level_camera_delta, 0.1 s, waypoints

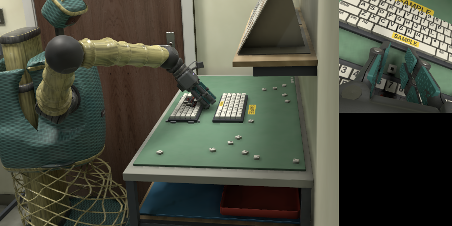R 113 558 1726, 64 77 -8, -13 0 -99, 29. Base. Camera 600, -2 33 94, 100 7 0

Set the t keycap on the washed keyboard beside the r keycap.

R500500500500500500481 B500500500
